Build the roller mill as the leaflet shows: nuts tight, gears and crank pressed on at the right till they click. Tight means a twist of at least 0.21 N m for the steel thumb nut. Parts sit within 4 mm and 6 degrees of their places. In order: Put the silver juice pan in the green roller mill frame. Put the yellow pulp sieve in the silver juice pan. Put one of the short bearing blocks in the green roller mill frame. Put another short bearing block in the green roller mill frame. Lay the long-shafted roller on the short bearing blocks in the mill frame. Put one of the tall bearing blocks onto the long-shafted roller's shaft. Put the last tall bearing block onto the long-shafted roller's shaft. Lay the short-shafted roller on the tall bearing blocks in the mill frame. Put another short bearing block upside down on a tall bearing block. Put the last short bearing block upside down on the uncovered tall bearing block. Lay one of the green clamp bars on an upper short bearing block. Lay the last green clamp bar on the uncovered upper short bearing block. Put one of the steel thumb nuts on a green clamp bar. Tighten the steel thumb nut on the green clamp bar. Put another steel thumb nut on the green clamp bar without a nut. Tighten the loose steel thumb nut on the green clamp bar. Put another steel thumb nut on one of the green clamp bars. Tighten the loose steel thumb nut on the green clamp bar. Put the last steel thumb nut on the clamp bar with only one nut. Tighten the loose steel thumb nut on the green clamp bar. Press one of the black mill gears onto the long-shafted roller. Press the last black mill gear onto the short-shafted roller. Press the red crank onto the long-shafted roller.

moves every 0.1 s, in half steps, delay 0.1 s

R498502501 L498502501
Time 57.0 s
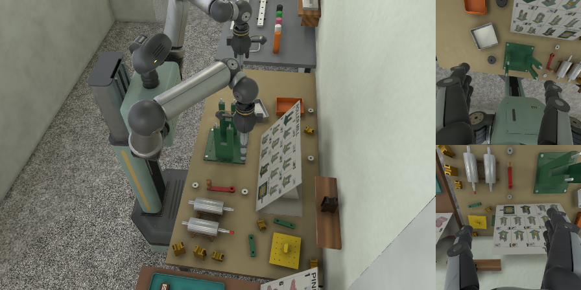C551 R509720435500600501509499600126t500425645i523574647m500574647r477574647e441656403 L509707519500600499491499400126t500576645i523426647m500426647r477426647e454648571

L499508513497498499500t500496500i500504500m500504500r500504500
L503518533493494499500t500493500i500507500m500507500r500507500e498510555
L509532559488488498500t500490500i500510500m500510500r500510500e499522589
L510542578486484497500t500489500i500510500m500510500r500510500
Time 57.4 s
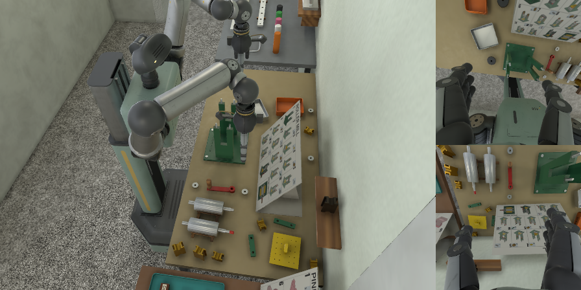C551 R509720435500600501509499600126t500425645i523574647m500574647r477574647e441656403 L511710526501600495496495400118t500569645i523433647m500433647r477433647e454651582

L512550588483482496500t500491500i500511500m500511500r500511500
L514552594481482497500t500492500i500511500m500511500r500511500
L513552592481482497500t500494500i500511500m500511500r500511500
L514550587482482499500t500494500i500511500m500511500r500511500
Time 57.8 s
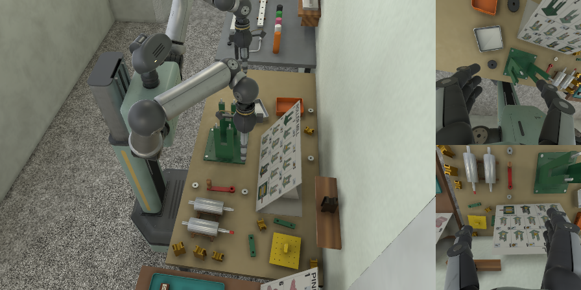C551 R509720435500600501509499600126t500425645i523574647m500574647r477574647e441656403 L514721545505598481509481402095t500559646i523447647m500447647r477447647e455665609

L512544577485484500500t500493500i500511500m500511500r500511500
L508536563488486498500t500492499i500511500m500511500r500511500
L507528549491488499500t500491499i500511500m500511500r500511500e497550546
L505524539494492500500t500491500i500512500m500512500r500512500e502544536
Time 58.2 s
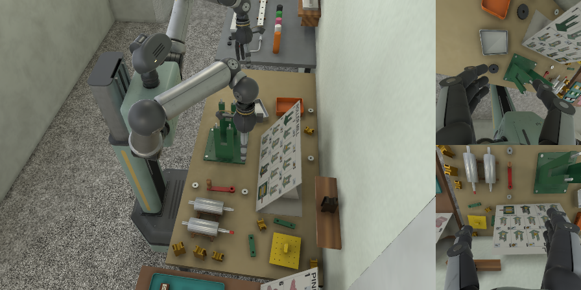C551 R509720435500600501509499600126t500425645i523574647m500574647r477574647e441656403 L517729560508596472520471406074t500551645i523460647m500460647r477460647e453678624

L504520531496494500500t500490500i500512500m500512500r500512500
L503516524496494500500t500490500i500512500m500512500r500512500
L502512521t500490500i500512500m500512500r500512500
L500510515497498499500t500490500i500512500m500512500r500512500
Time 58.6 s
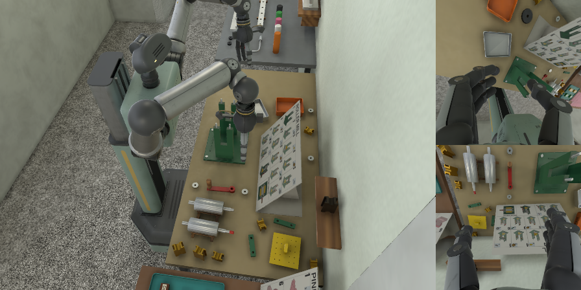C551 R509720435500600501509499600126t500425645i523574647m500574647r477574647e441656403 L518733566509595469524468408050t500541645i523474647m500474647r477474647e453685629

L500508511497498499500t500489500i500506500m500506500r500506500
L500508511498496501500t500488500i500505500m500505500r500505500
L499506509t500488500
Lt500488500
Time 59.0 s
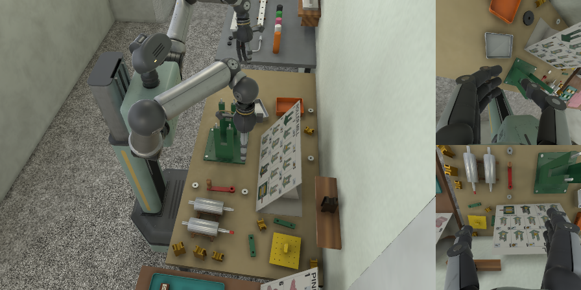C551 R509720435500600501509499600126t500425645i523574647m500574647r477574647e441656403 L518734568509594467526466409030t500529645i523481647m500481647r477481647e452687631

L498502501t500492497i500505498m500505498r500505498
Lt500498500i500500499m500500499r500500499
Lt500498500i500499500m500499500r500499500
Lt500494499i500502500m500502500r500502500
Lt500485495i500507498m500507498r500507498
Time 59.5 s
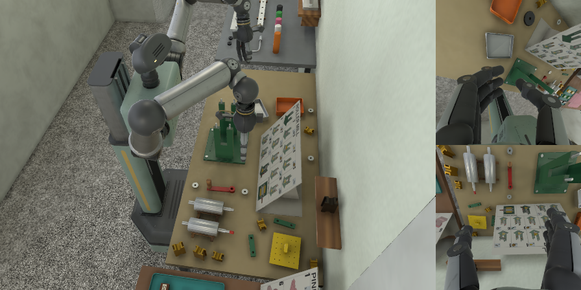C551 R509720435500600501509499600126t500425645i523574647m500574647r477574647e441656403 L518734569509594467526466409022t500522645i523483646m500483646r477483646e452687631

Lt500499500i500499500m500499500r500499500
L495502498
hold
L497500499
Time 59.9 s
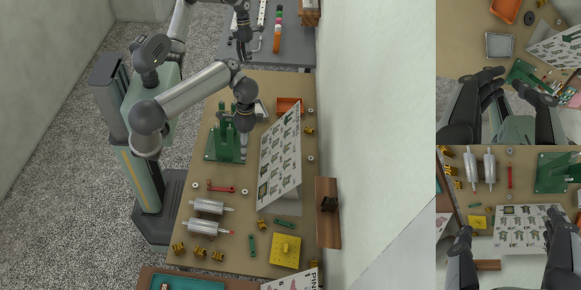C551 R509720435500600501509499600126t500425645i523574647m500574647r477574647e441656403 L518735568509594468525466409016t500517644i523483646m500483646r477483646e452688631

hold
R497500499
R497496499 L498498501
R497490499e500488500 L498490501e496488500
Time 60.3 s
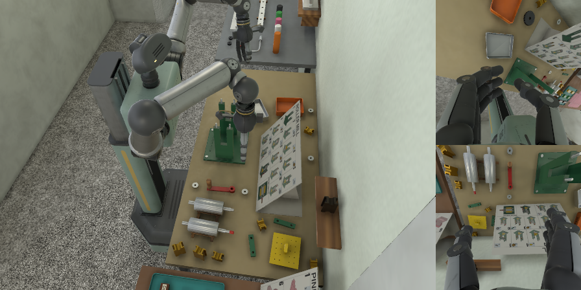C551 R509720435500600501508499600126t500425645i523574647m500574647r477574647e441656403 L518734568509594468525466409019t500519644i523482646m500482646r477482646e452687631

R498482501e500480500 L497482499e496478502
R497476499e499472498 L497474499e498472501
R497470499e500468500 L497470499e498468501
R497462499e500462500 L497462499e498462501
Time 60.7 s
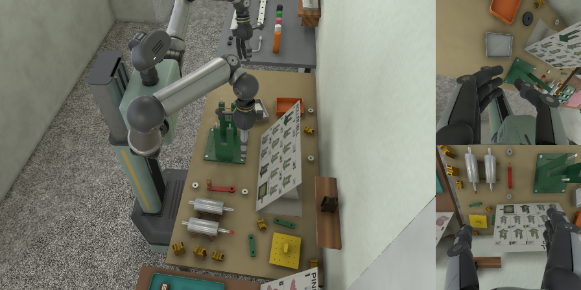C551 R509715435500600501509499600126t500425645i523574647m500574647r477574647e441650403 L518729568509594467525466409020t500519644i523482646m500482646r477482646e452681631

R498456501e500456504 L497456499e499456498
R498450501e499454507 L497450499e499454498
R497454499e498456505 L498452501e499456498
R497456499e499458503 L498456501e499456498
